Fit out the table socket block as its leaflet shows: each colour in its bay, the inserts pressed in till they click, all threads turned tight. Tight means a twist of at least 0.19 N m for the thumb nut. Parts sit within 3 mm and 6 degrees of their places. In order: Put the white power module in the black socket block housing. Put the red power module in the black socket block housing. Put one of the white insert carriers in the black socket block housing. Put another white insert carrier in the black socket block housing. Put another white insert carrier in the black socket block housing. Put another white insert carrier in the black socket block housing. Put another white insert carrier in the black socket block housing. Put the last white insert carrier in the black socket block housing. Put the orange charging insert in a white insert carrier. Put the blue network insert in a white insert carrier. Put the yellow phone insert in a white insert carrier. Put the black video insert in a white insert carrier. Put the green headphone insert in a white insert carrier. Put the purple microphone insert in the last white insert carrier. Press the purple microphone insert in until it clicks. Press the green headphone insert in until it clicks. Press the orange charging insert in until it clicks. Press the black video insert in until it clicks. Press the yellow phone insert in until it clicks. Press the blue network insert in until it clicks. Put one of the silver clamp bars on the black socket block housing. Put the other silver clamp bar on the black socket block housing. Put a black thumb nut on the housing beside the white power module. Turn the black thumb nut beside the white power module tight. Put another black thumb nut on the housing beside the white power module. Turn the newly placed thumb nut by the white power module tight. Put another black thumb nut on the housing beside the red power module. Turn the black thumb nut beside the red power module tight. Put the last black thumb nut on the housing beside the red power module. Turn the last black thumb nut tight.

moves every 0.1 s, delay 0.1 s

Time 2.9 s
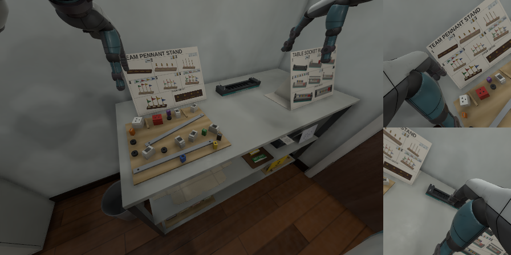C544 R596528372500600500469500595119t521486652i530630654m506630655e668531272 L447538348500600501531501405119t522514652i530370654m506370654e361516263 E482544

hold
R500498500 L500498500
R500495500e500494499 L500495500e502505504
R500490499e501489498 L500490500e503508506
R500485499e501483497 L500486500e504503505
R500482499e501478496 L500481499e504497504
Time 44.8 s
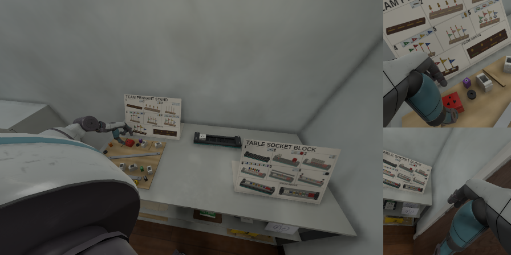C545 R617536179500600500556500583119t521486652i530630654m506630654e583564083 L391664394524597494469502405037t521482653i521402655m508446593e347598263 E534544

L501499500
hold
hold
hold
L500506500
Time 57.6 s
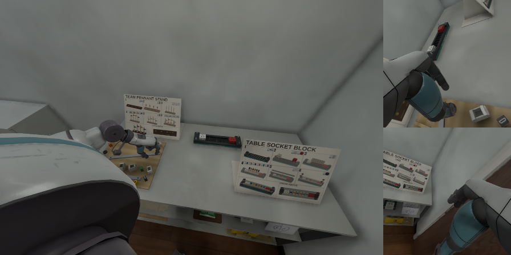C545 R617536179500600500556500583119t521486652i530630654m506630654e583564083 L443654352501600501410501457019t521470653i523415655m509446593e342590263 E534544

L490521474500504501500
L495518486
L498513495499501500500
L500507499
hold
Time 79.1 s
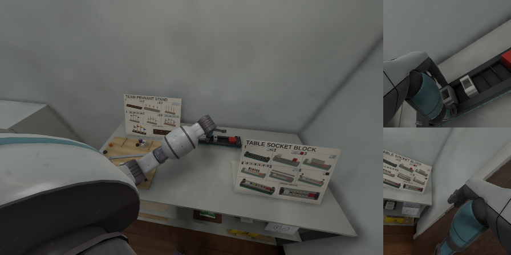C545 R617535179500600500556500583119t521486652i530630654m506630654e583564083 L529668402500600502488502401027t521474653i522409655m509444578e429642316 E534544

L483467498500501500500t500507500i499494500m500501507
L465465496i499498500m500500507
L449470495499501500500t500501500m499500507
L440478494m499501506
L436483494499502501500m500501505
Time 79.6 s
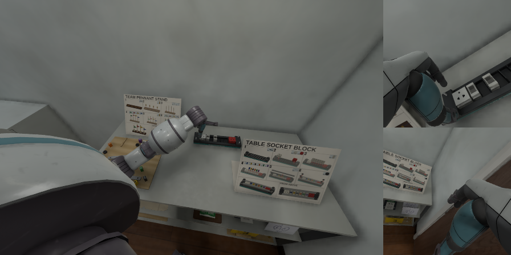C545 R617536179500600500556500583119t521486652i530630654m506630654e583564083 L513652401501600502487502401037t521482653i521403655m508445589e417637318 E534544

L435485494m500500502
L435488494499501500500m500500502e438474480
L435493493499501500500m500500501e439472475
L436497493500502500500e449481466
L437502493e466497455
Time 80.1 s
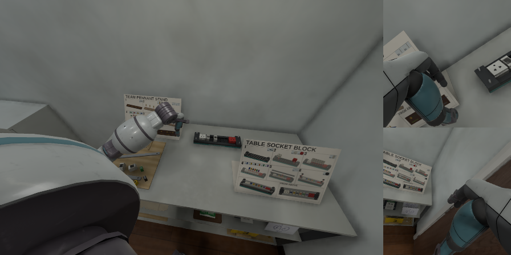C545 R617536179500600500556500583119t521486652i530630654m506630654e583564083 L475646396501600502483502401037t521482653i521403655m508446593e379623303 E534544

L437507494499501501500e470498453
L436510494499501501500
L435513493500501501500
L436513493500501501500
L440514494500501501500
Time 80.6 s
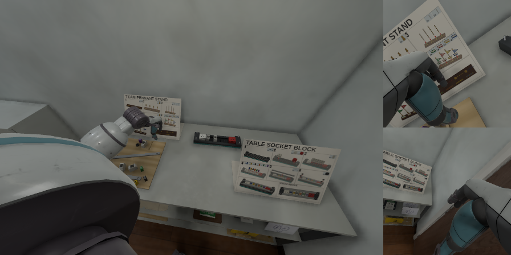C545 R617536179500600500556500583119t521486652i530630654m506630654e583564083 L440652393500600502481502402037t521482653i521403655m509446593e363619278 E534544

L445516494500501500500
L455519495
L468520497
L482519498500500501500
L493515499
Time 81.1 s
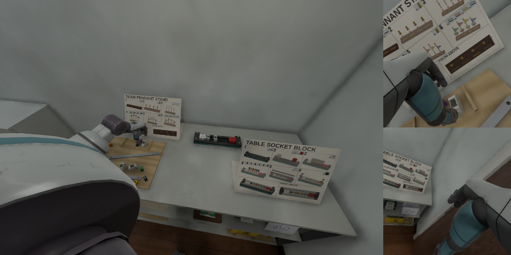C545 R617536179500600500556500583119t521486652i530630654m506630654e583564083 L418662391500600502479502402037t521482653i521403655m509446593e358617263 E534544

L499508500
L500503500
hold
hold
L500506500500501500500
L501512501
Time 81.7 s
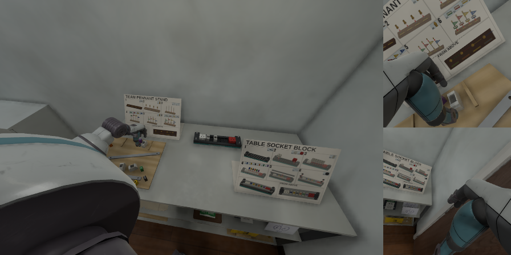C545 R617536179500600500556500583119t521486652i530630654m506630654e583564083 L418664391500600502479501402037t521482653i521403655m509446593e359617263 E534544

L501516501
L500515500
L500512500
L500508500
L500504499
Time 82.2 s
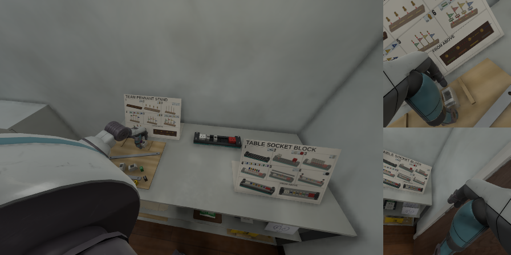C545 R617536179500600500556500583119t521486652i530630654m506630654e583564083 L418671391500600501479501402037t521482653i521403655m509446593e360619262 E534544

hold
hold
hold
Lt500497500i500504500
Lt500495500i500505500
Li500505500
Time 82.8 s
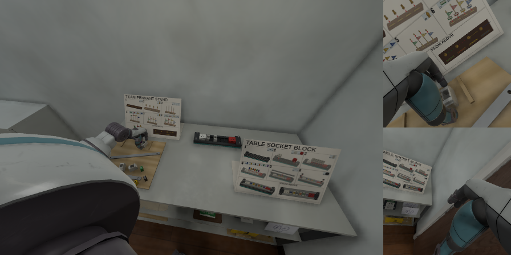C545 R617536179500600500556500583119t521486652i530630654m506630654e583564083 L418672391500600502478501402033t521479653i521406655m509446593e360619262 E534544

Lt500496500i500505500
Lt500496500i501505500
Li500505500
Lt501497500i501505500
Lt500499500i500502500
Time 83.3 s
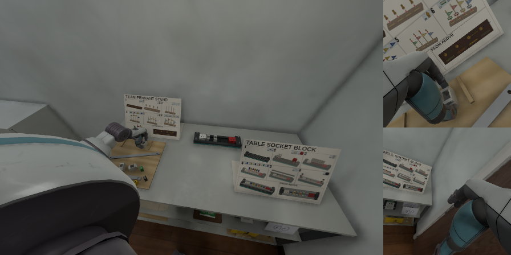C545 R617536179500600500556500583119t521486652i530630654m506630654e583564083 L418672391500600502478501402026t521475653i522412655m509446593e360619262 E534544

Lt501493499i501507498m500500498
Lt501488498i502512497m500501496
L500494500t501486497i502513497
L500484501t501485498m500500496
L504471503i501513498m500500496
L509458507t501486498m500500496
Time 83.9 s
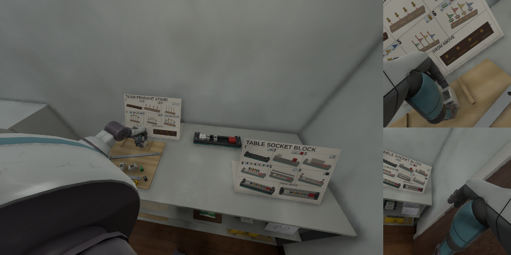C545 R617536179500600500556500583119t521486652i530630654m506630654e583564083 L418667391500600502478501402023t521473653i523414654m509446588e359618263 E534544

L518451514m500500496
L528452521499499500500
L536456526i502514497m500500496
L540460528e505483557
L542462528500499500500
